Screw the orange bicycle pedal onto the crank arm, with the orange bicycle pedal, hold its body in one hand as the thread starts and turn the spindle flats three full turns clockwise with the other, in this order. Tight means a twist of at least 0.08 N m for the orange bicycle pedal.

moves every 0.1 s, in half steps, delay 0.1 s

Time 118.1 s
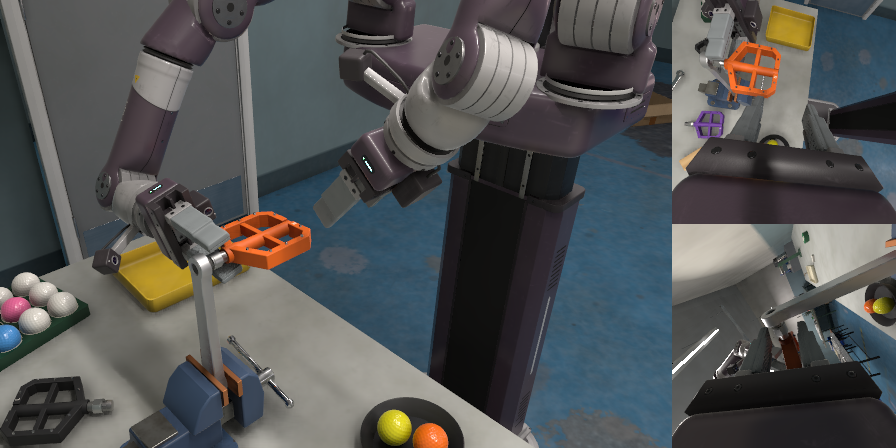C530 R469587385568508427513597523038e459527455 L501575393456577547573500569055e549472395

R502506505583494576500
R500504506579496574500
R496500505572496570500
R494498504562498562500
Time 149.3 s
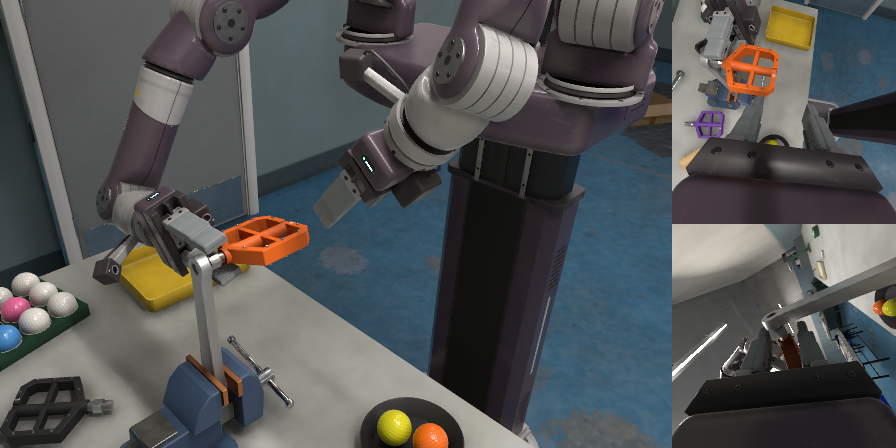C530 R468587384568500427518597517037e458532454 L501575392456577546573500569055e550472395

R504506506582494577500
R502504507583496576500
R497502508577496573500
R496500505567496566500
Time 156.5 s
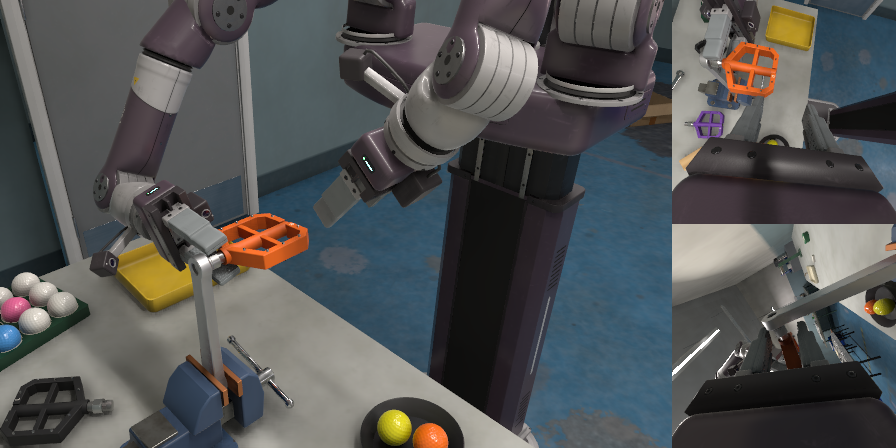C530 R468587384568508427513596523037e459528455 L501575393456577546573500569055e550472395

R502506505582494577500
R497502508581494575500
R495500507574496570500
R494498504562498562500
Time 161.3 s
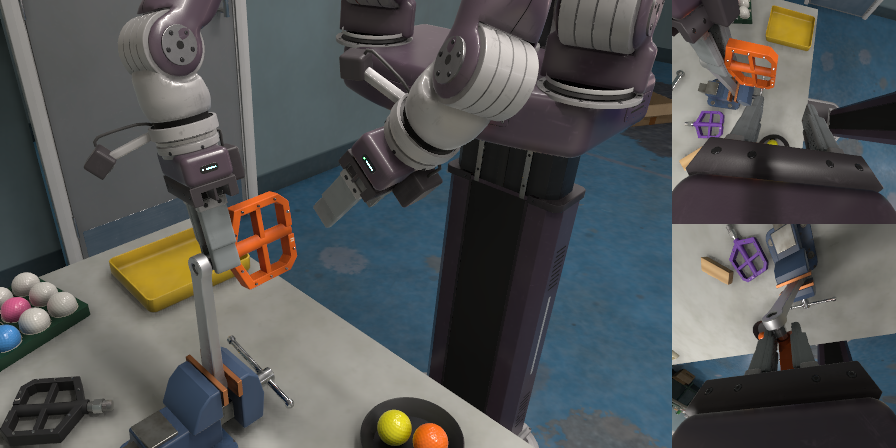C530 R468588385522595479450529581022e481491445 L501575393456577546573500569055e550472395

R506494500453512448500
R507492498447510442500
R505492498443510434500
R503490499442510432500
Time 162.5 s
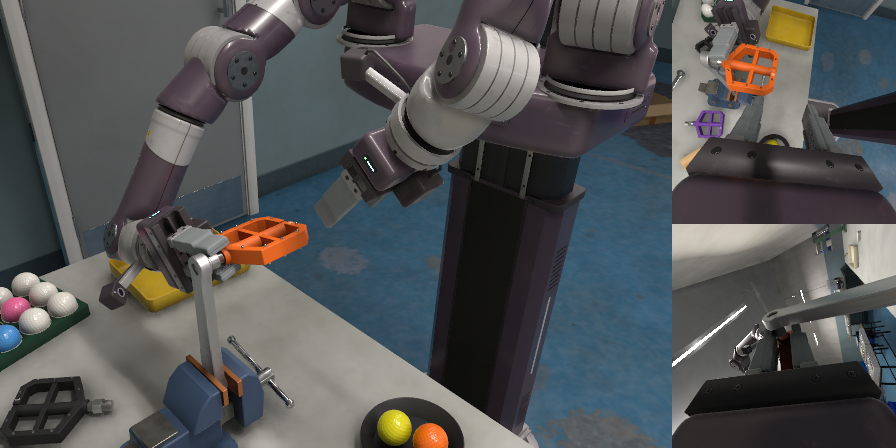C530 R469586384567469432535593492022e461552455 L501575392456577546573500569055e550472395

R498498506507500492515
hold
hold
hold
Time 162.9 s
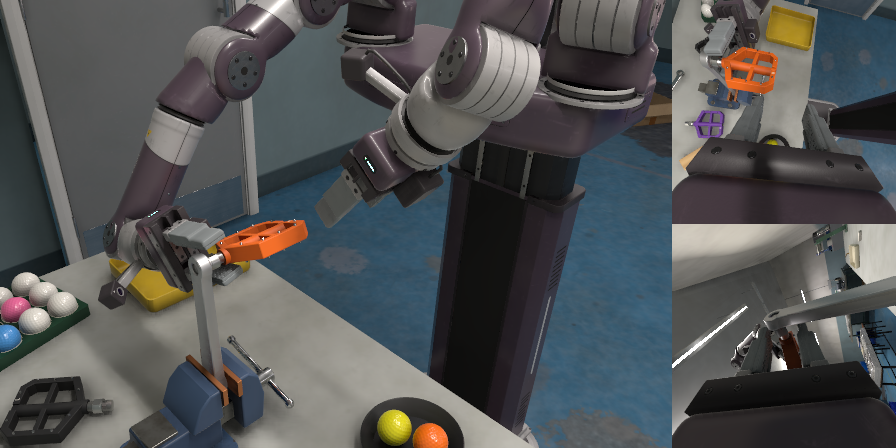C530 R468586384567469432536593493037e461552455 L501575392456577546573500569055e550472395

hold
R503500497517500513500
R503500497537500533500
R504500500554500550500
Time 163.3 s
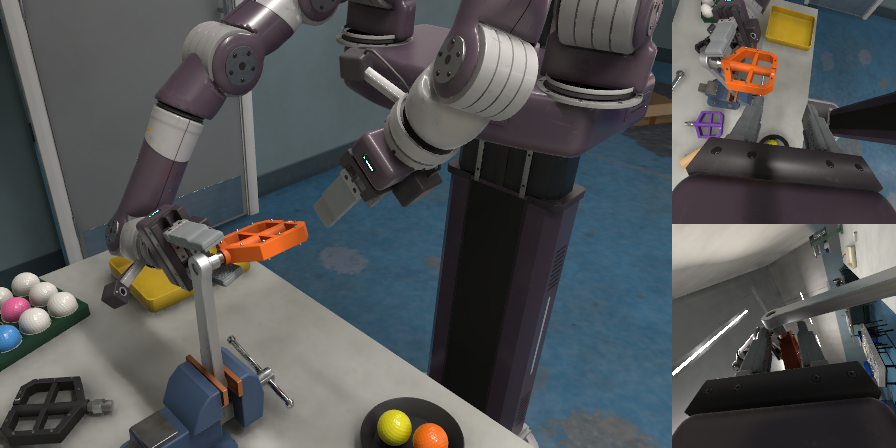C530 R468587384567475430534594499037e460548455 L501575393456577546573500569055e550472395

R504502501565498560500
R505504504575496568500
R504506506583494576500
R502504507582494577500
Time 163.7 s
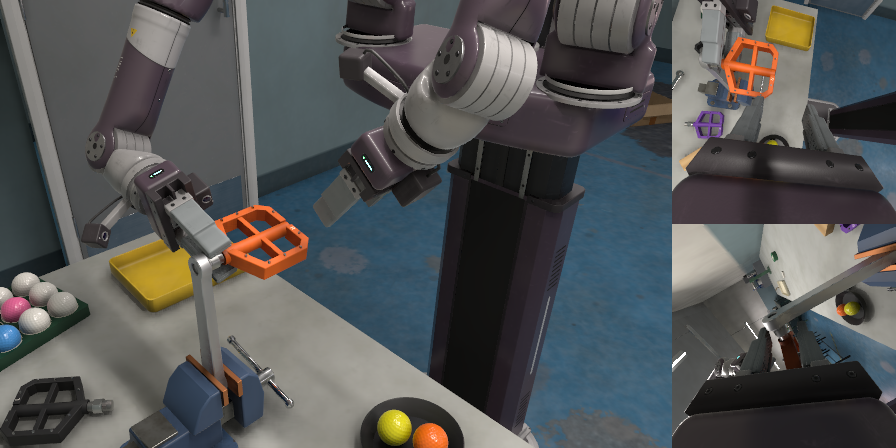C530 R468588384564536432495590543037e461513454 L501575393456577546573500569055e550472395

R498502506575496573500
R494500504567498566500
R493498502558498558500
R494496500537500539500
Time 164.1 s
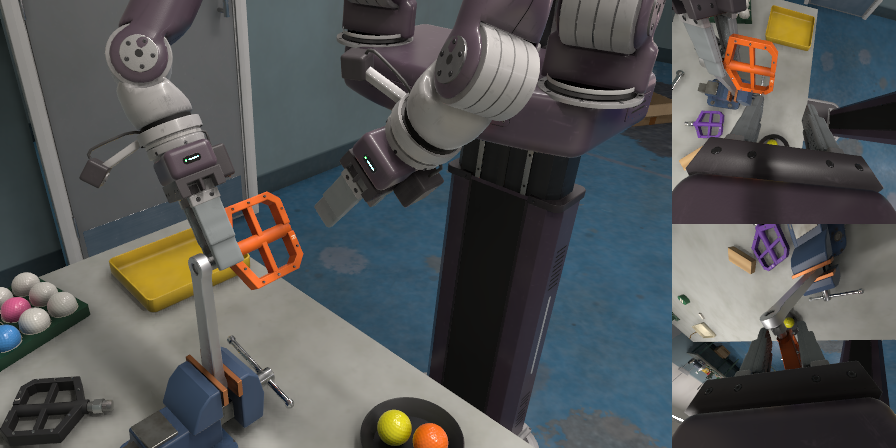C530 R468589385531590469458542580037e478492447 L501575393456577546573500569055e550472395

R496496500515500518463
hold
hold
hold
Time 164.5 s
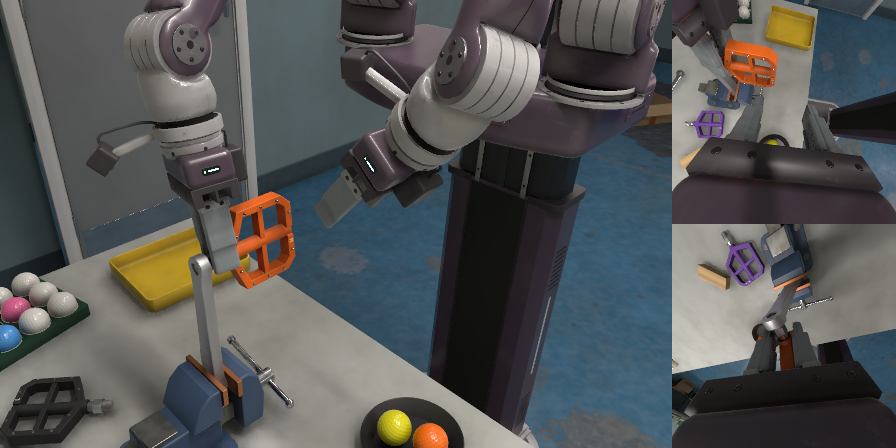C530 R468588385515598484451521585026e484491444 L501575392456577546573500569055e550472395

hold
R504498501490506488500
R506496500473508471500
R506496500460510458500
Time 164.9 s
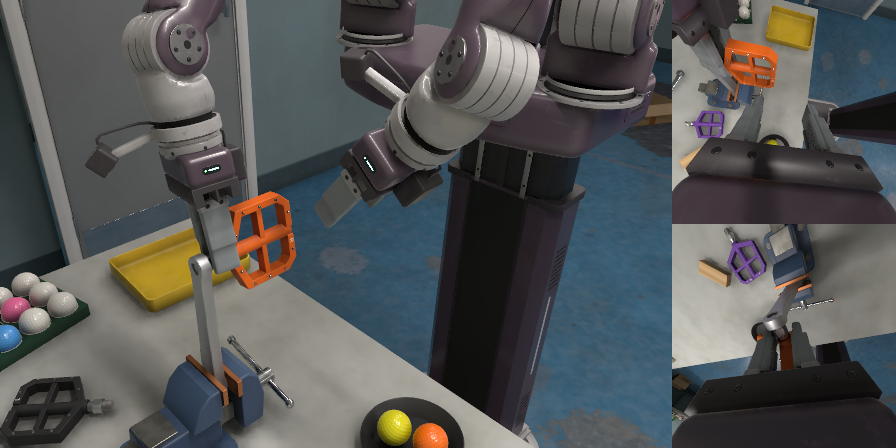C530 R468588385518596481449526582024e482491444 L501575392456577546573500569055e550472395

R506496500456512452500
R506494500451512443500
R506494500446510437500
R504492500441510433500
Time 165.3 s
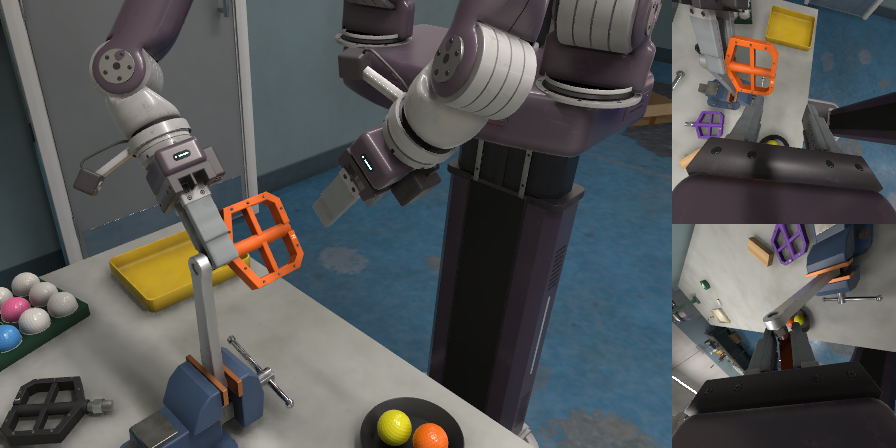C530 R468588384549571450465569564024e470498451 L501575393456577546573500569055e550472395

R503492499442508432500
R502492501448508434500
R499492502453506438500
R499494502459504444500
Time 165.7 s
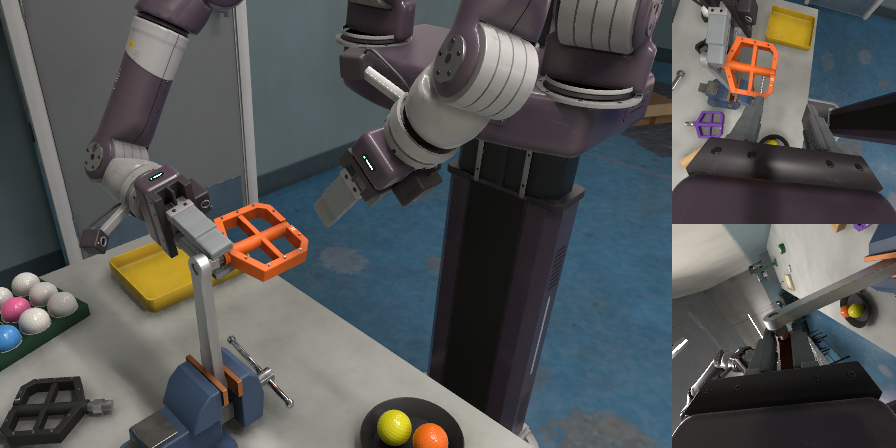C530 R469587384569512429505597522024e458526454 L501575393456577546573500569055e550472396

R499494504465502451500
R500496504481502465500
R500498504496502482514
hold
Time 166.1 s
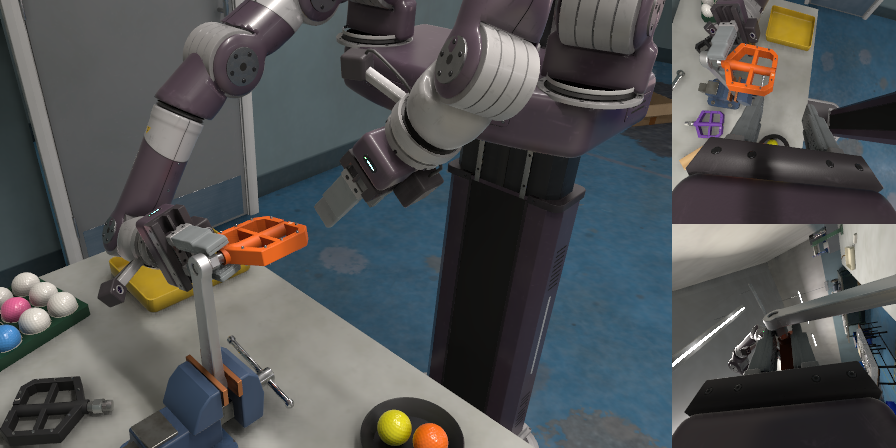C530 R469586384567470432535594493024e461552455 L501575392456577546573500569055e550472395

hold
R500498504506500496500
hold
R501500498517500513500
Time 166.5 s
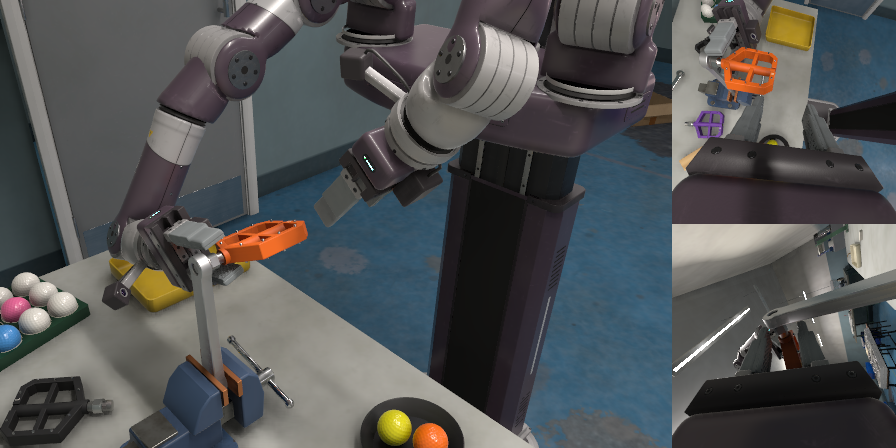C530 R468586384565469431538592494038e461552455 L501575393456577546573500569055e550472395

R501502496537500533500
R503500499554498550500
R506502502565496560500
R506504502574496570500
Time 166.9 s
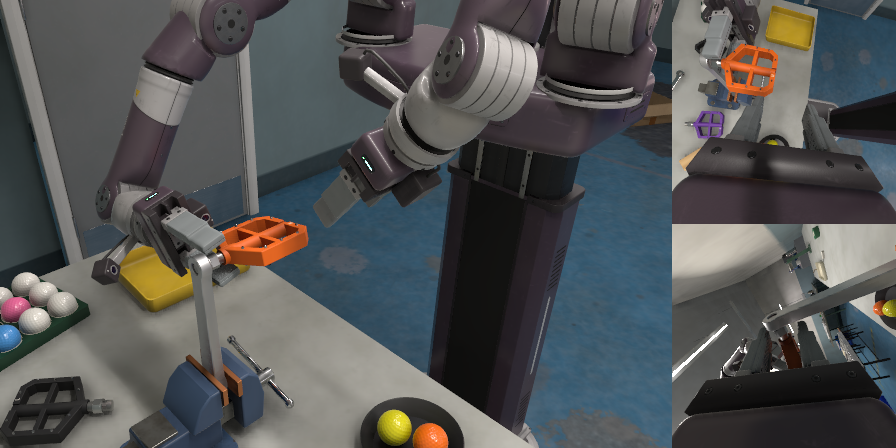C530 R468587384568500427518597517038e458532454 L501575393456577546573500569055e550472395

R505506504582496577500
R502504507583496576500
R497500508577496573500
R494498504567496566500
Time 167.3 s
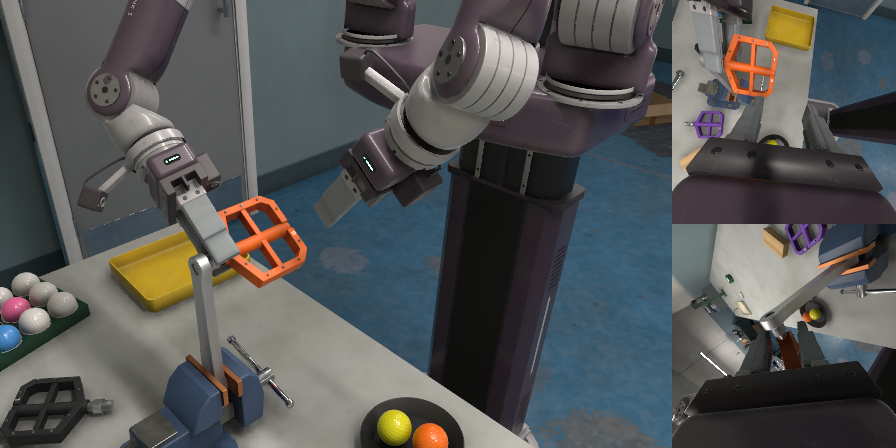C530 R469589385550570449472569567038e470499451 L501575393456577546573500569055e550472395

R493498502556498557500
R493496502537500539500
R496496500516500519462
hold
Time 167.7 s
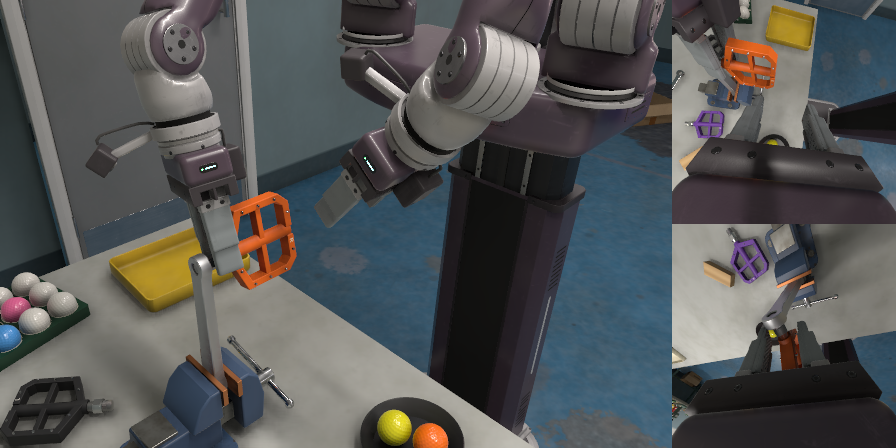C530 R468588385517597483453523585038e483491444 L501575392456577546573500569055e549472395

hold
hold
hold
R504498501488506487500
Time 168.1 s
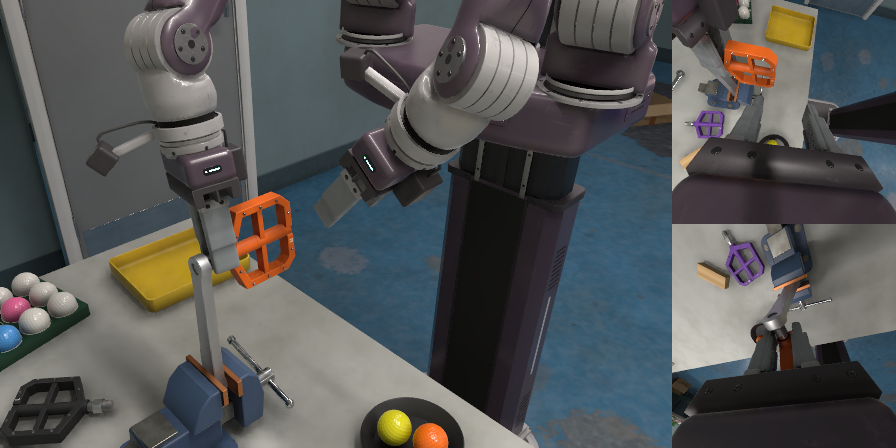C530 R467588385514598485450520584024e484492443 L501575393456577546573500569055e550472395

R506498500471508470500
R507496498458510459500
R507496498454512451500
R507494498450512445500
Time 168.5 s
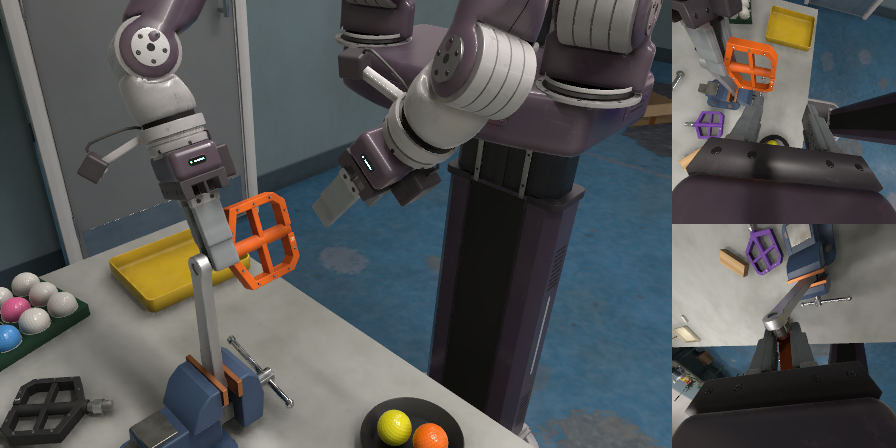C530 R468588385533588466454546576022e477493448 L500575393456577546573500569055e550472395

R507492498446512437500
R505492498441510433500
R503490499440510431500
R503490499445508435500
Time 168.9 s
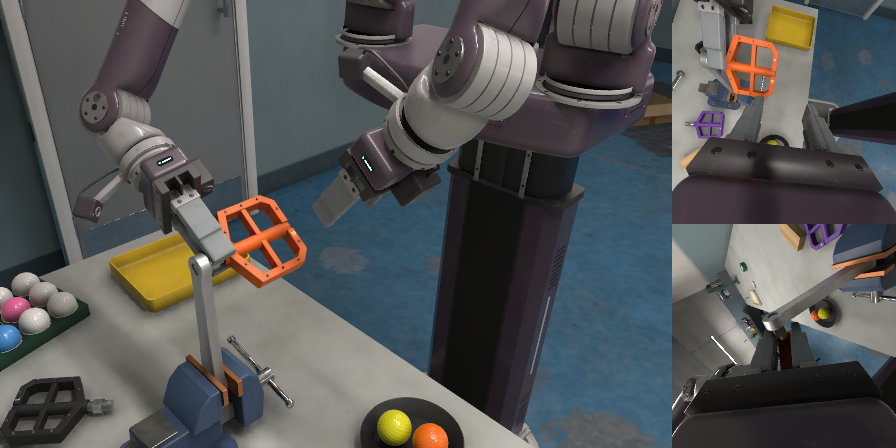C530 R468588384563544436484588544022e463510453 L501575393456577546573500569055e550472396

R500492500452506440500
R499492502460506447500
R499494504467504451500
R499496504479504464500
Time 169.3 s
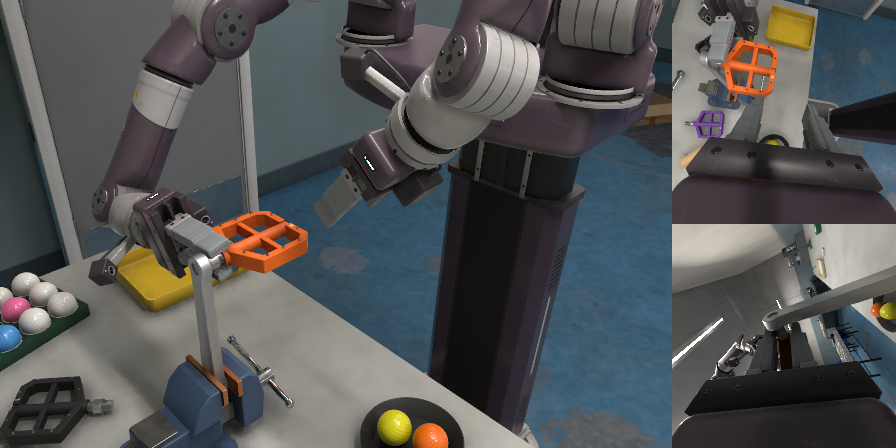C530 R469587384570486430523597504022e459542454 L501575392456577546573500569055e550472396

hold
R499498504505502491500
hold
hold
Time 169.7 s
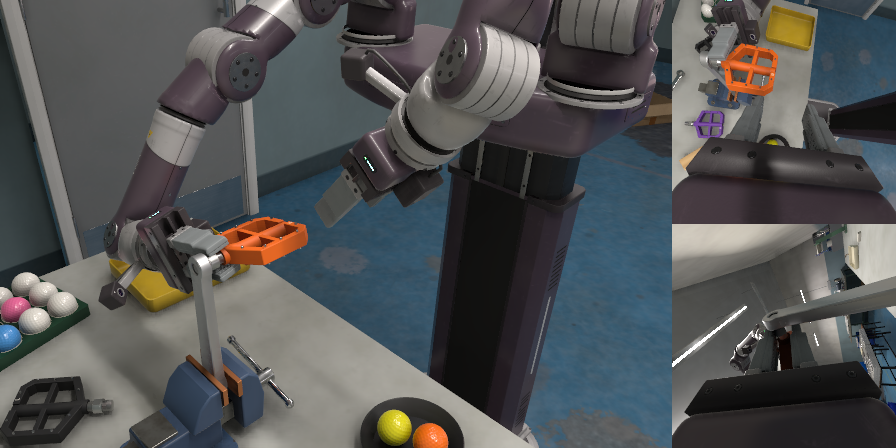C530 R468586384567469432535593492022e461553455 L501575392456577546573500569055e550472395

R499498504507500492520
hold
hold
R500498504
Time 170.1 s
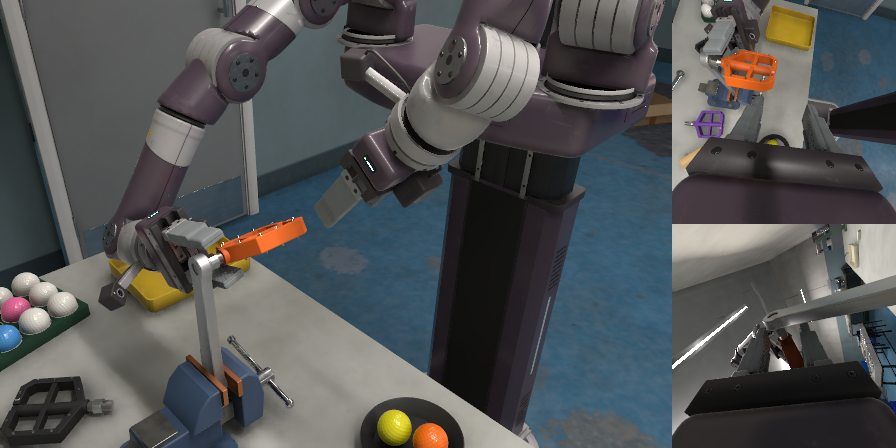C530 R468586384567469432536593494042e461553455 L501575392456577546573500569055e550472395

R501498503508502501500
R503500499527502521500
R504500495545500540500e476368491 Le500502500
R505502498559498554500
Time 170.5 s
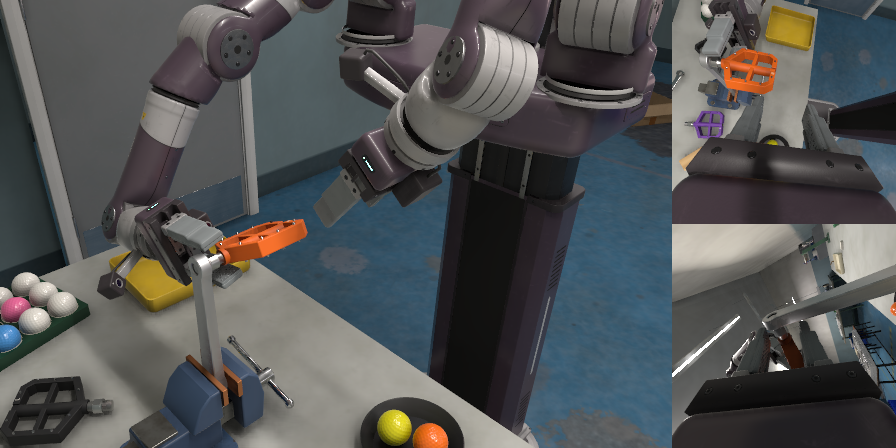C530 R468587384567485428528596506042e460545455 L501575393456577546573500569055e550472395

R507506498568496564500
R509510499577496573500
R508516501583496576500
R503518503579496574500
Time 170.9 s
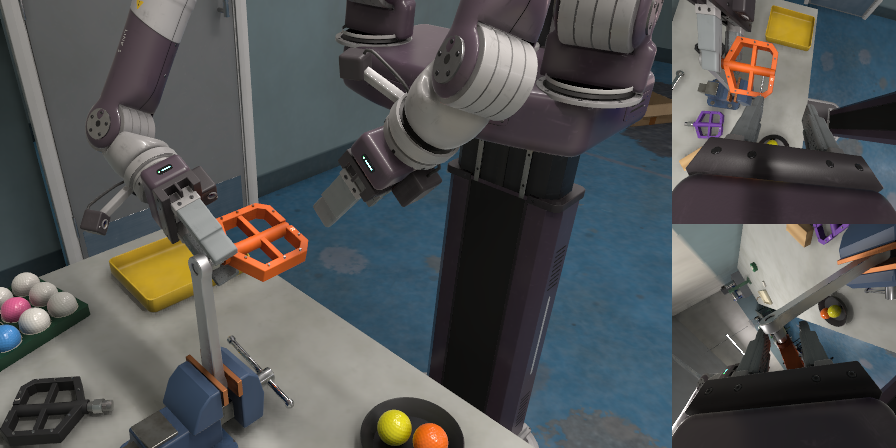C530 R469589383559553439483582555042e463510452 L501575393456577546573500569055e550472396

R497516503570496569500
R492514504561498559500
R490514505548498548500
R493506502526498529500
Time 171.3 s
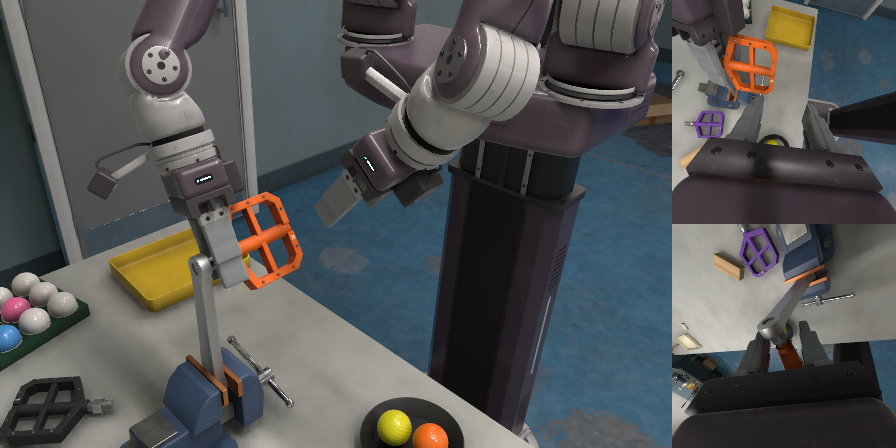C530 R469593384525594476455533583042e479494445 L501575392456577546573500569055e550472396

R497500501507500511460
R499498502501500503460
R501498503499500502490
R501498503500504500490
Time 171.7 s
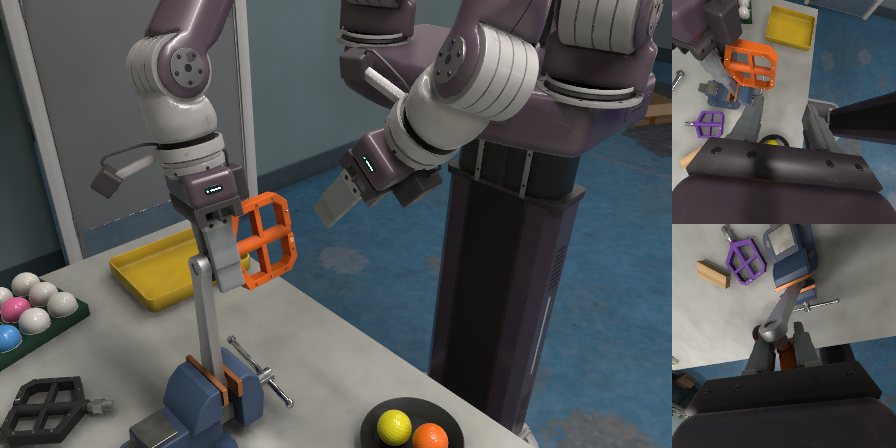C530 R468594384517597482451524584029e482495442 L501575393456577546573500569055e550472396

R504498501498506495490
R507496498485506484500
R510494495471508470500
R511492493461510460500
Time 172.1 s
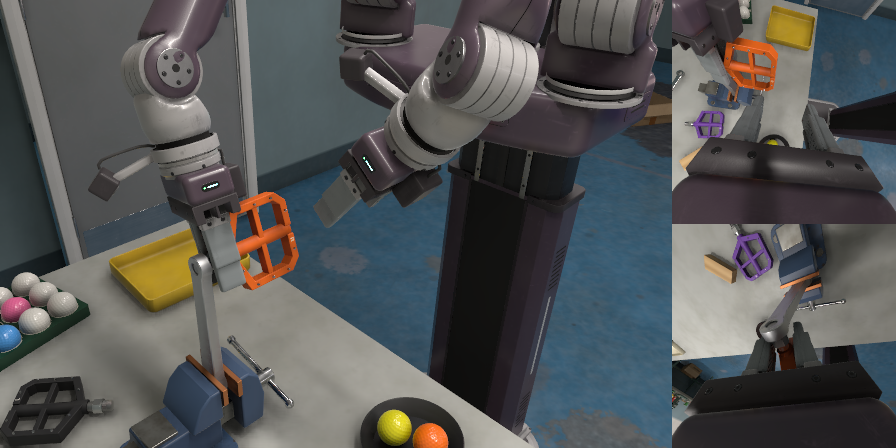C530 R469593383525594475451535580027e481495443 L501575393456577546573500569055e550472396

R511490493459510455500
R512486492455510449500
R512484492450510445500
R507480492447510442500
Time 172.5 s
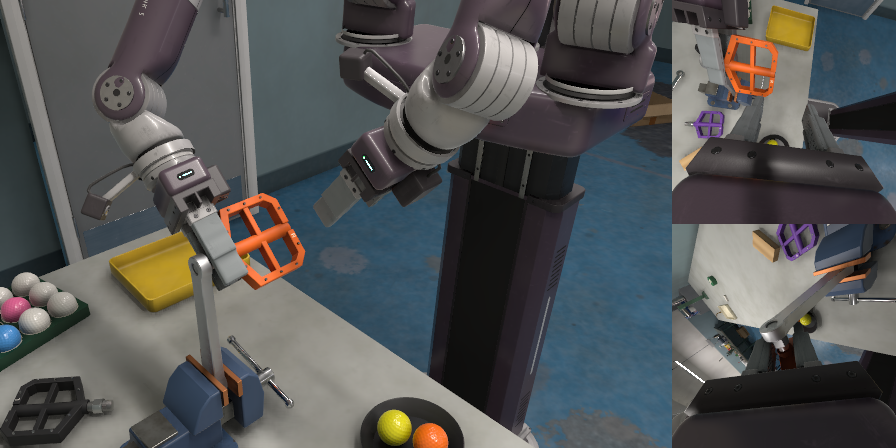C530 R471592381553566447469573561028e470501448 L501575393456577546573500569055e550472396

R506480496451510443500
R503480499456508447500
R500482500459508451500
R499484502465508457500
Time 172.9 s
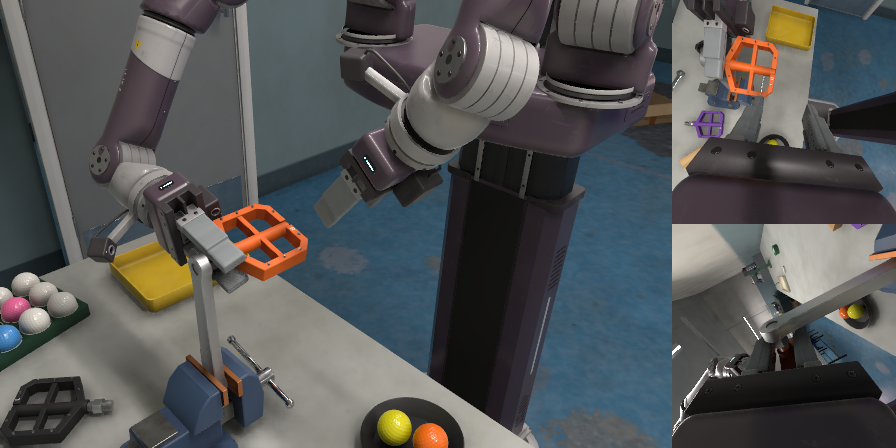C530 R472588380570518431502596527028e461521451 L501575392456577546573500569055e550472396

R499486504475506465500
R497492503488506476500
hold
hold
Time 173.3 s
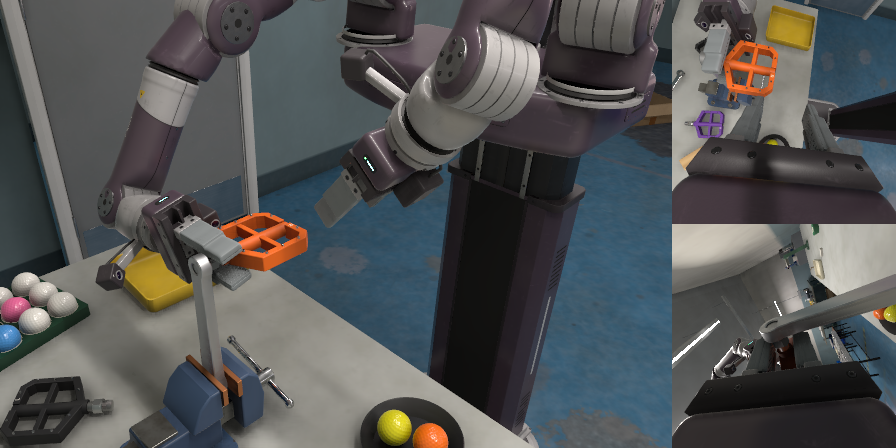C530 R472586380571493430519598510027e460536451 L501575392456577546573500569055e550472396

hold
R498498506505504491515
hold
hold
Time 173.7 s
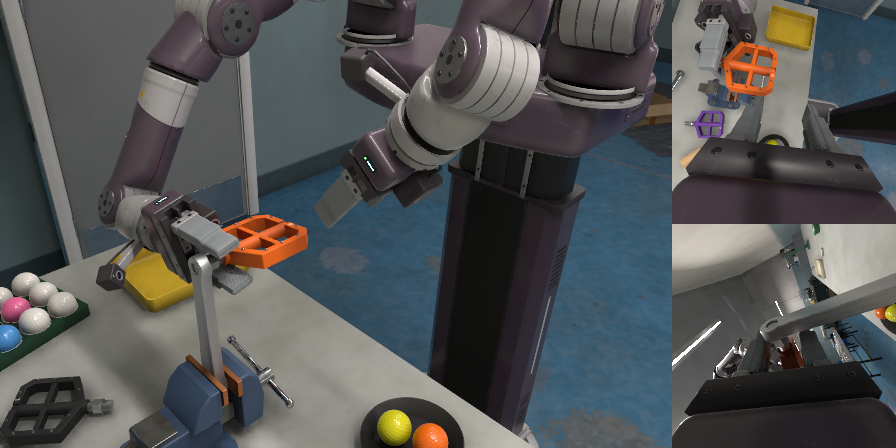C530 R472586380570493429520597511042e460537451 L501575392456577546573500569055e550472396

hold
R502498501503502499500
hold
hold
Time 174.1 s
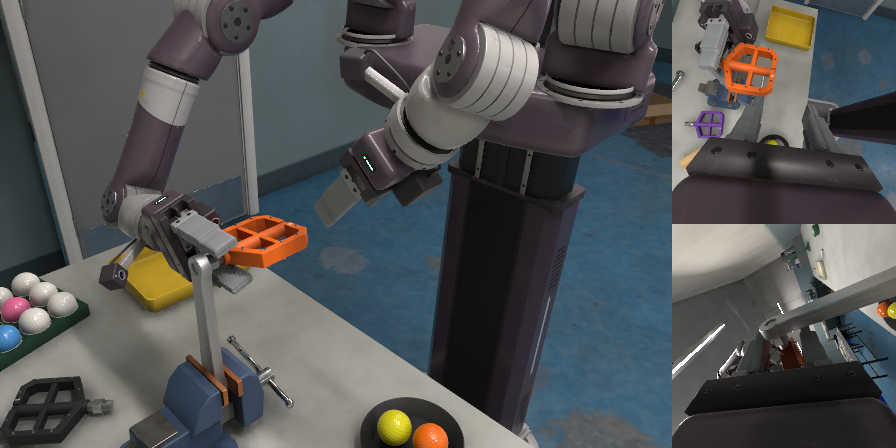C530 R472586380569493428522597512042e460536452 L501575393456577546573500569055e550472396

hold
R501504503517500517500
R502510501534500534500
R501512503547498545500
R500516504557498553500
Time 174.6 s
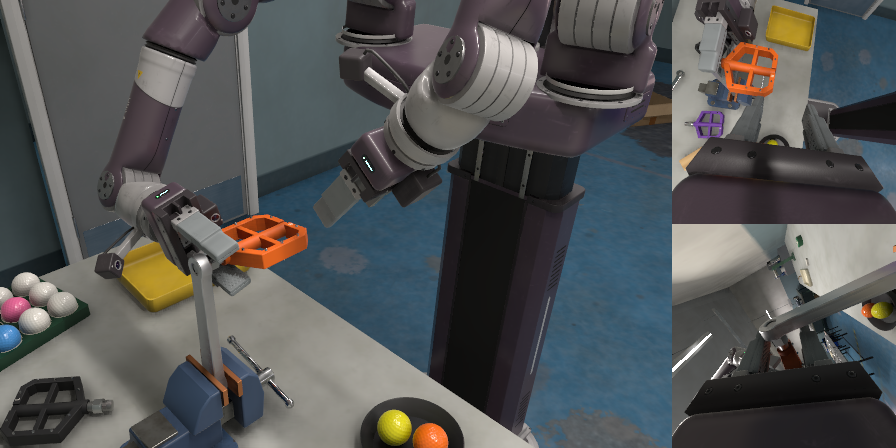C530 R472588380568510428511596524042e460527451 L501575393456577546573500569055e550472396

R497518508565498560500
R494518511570498564500
R491514514567498561500
R489510513561498559500
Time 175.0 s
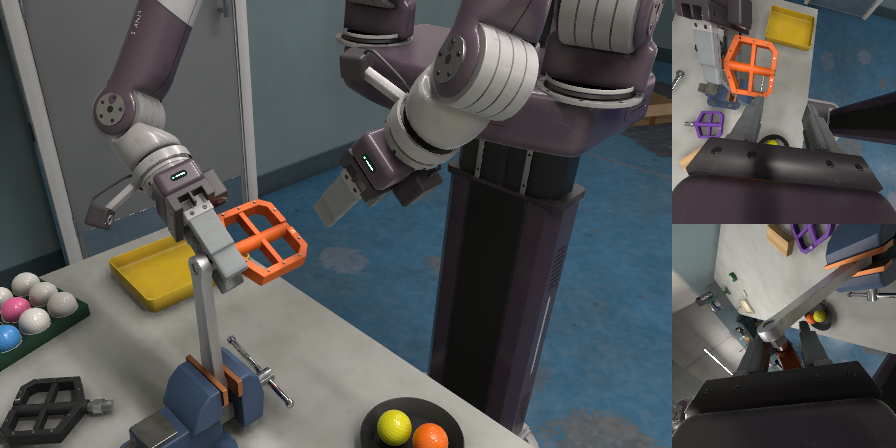C530 R471592382552567446473572564042e469503449 L501575393456577546573500569055e550472396

R489506513553498552500
R490502509543498544500
R493500506526500527500
R497498503511500510460
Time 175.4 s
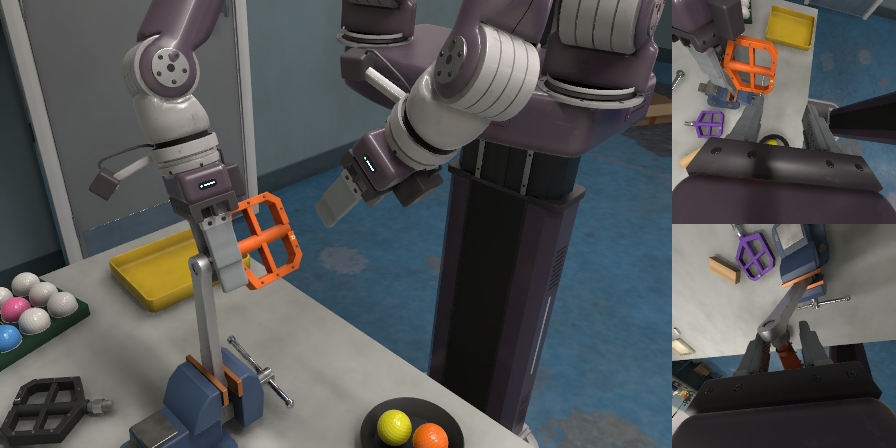C530 R469594384521595478454530583042e481495443 L501575392456577546573500569055e550472396

R500500504503500503460
R501498503500500500460
hold
R504498501499506497500
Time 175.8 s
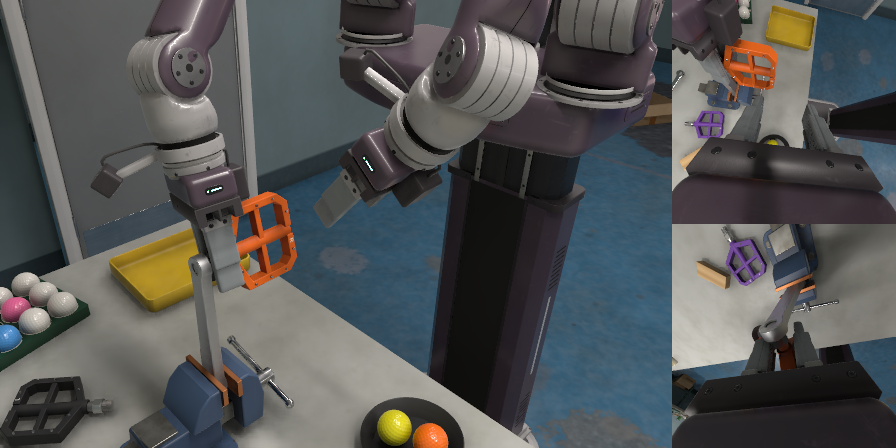C530 R468594384517597482450524583028e483495442 L501575393456577546573500569055e550472396

R506498500486508486500
R510496495472508472500
R511492493463510461500
R511490493458512457500
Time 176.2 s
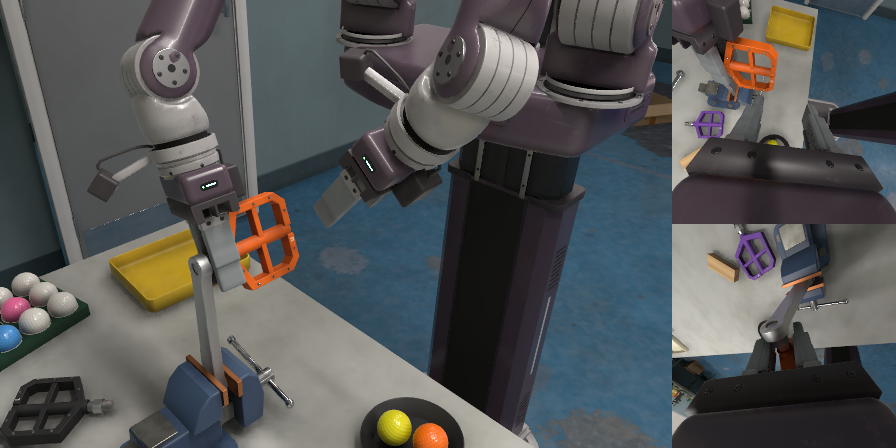C530 R469593383527592473451537579027e479495444 L501575393456577546573500569055e550472396

R512486492454512451500
R511484493450510445500
R508480495447512442500
R506478496449512443500
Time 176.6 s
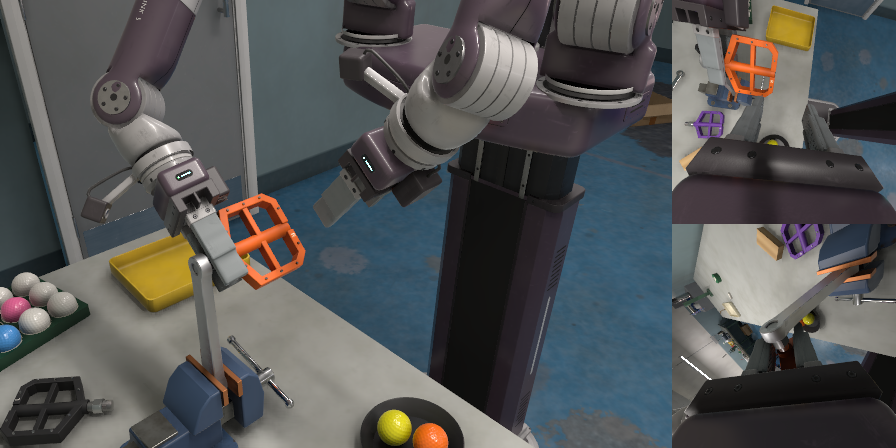C530 R471592381555563445471576559027e468504449 L501575393456577546573500569055e550472396

R503478499454508445500
R499480502457508448500
R499482504464508454500
R496486505472506462500
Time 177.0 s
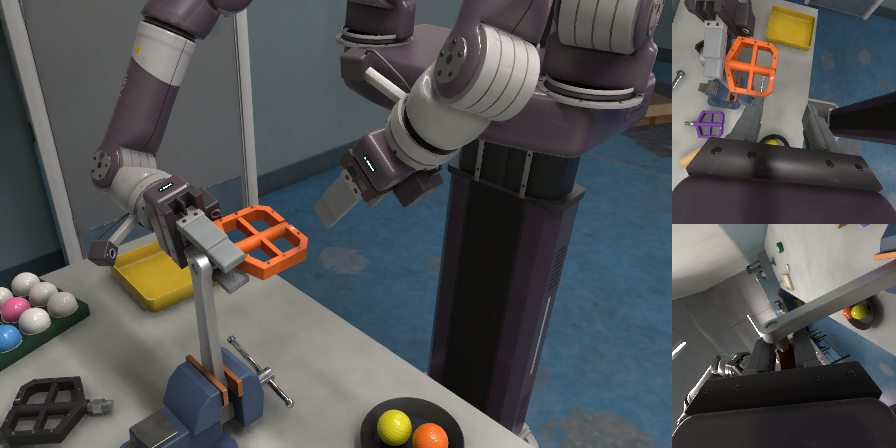C530 R473588380570515430504597525027e461525451 L501575392456577546573500569055e550472396

R496490505486506474500
R496496505499506485500
hold
hold
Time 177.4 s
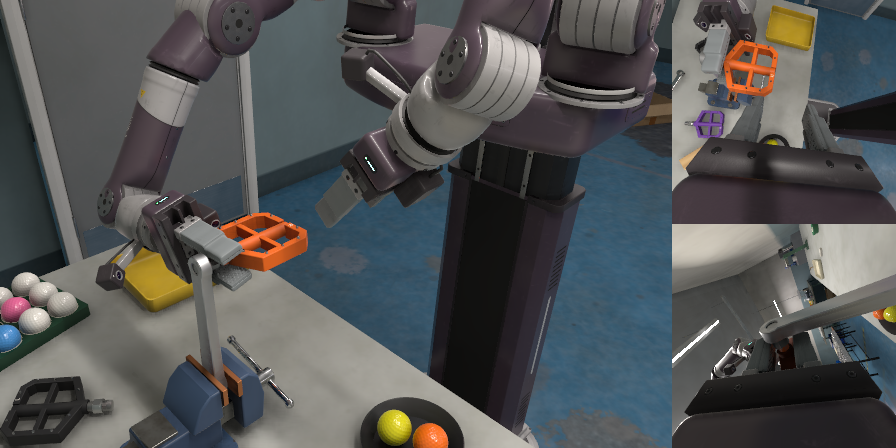C530 R473586379571494430518598510027e461537451 L501575392456577546573500569055e550472396

R496498505505506491515
hold
hold
hold
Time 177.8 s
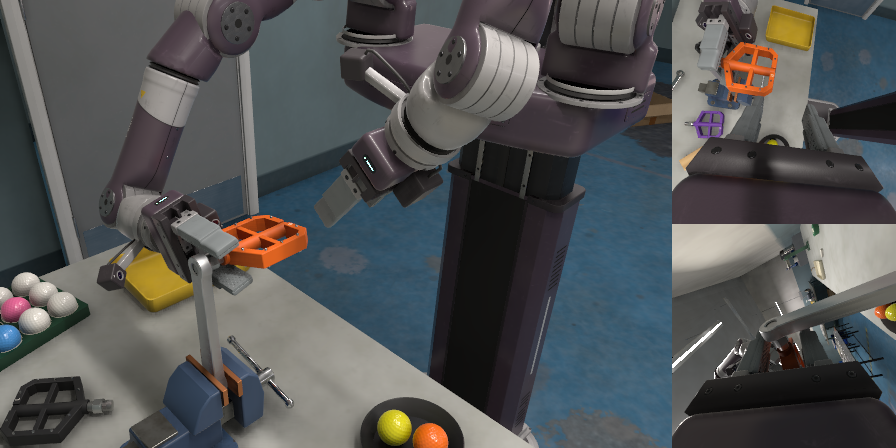C530 R472586380570493428521597511042e460536452 L501575393456577546573500569055e550472396

hold
hold
R501504503518500515500
R501510503537500533500
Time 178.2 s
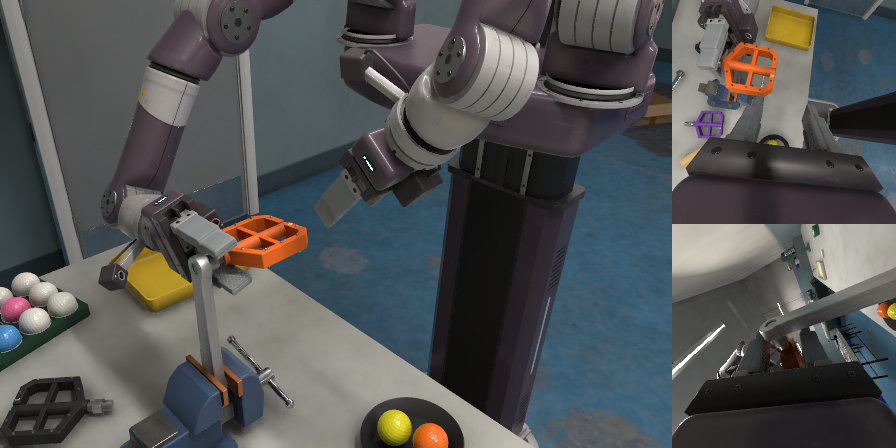C530 R472586380569493428522597512042e460536452 L501575393456577546573500569055e550472396

R501512503549498546500
R500516504557498553500
R499518508563498560500
R496518511568496564500
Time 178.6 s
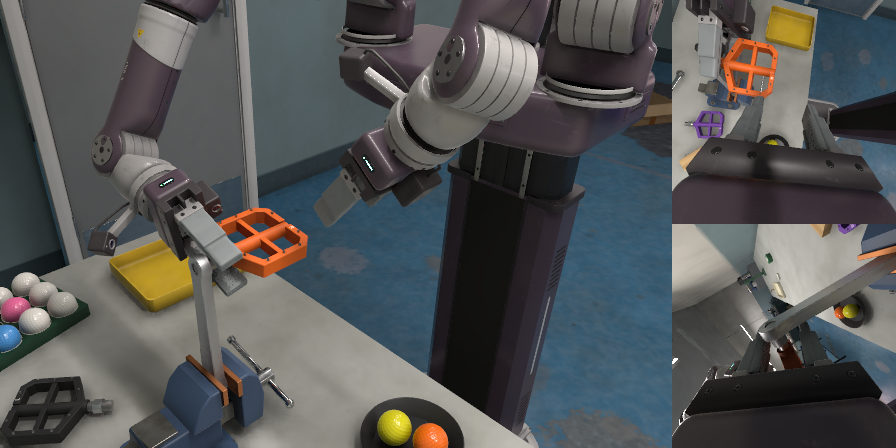C530 R472590380564538433493590544042e463514451 L501575393456577546573500569055e550472396

R491514512568496564500
R489508513563498560500
R489504513553498552500
R490502511543500544500
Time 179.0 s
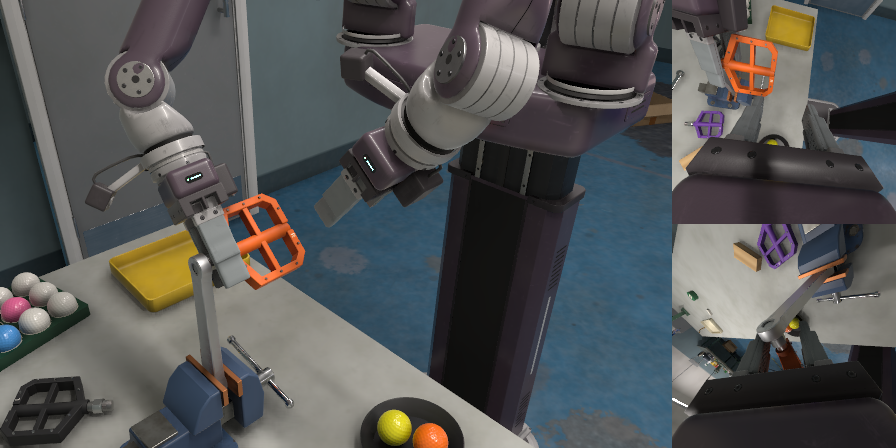C530 R470593383536586464460549578042e476496446 L501575393456577546573500569055e550472396

R492500505526500527500
R497498501508500512460
R499500502501500503460
R501500503500500500469
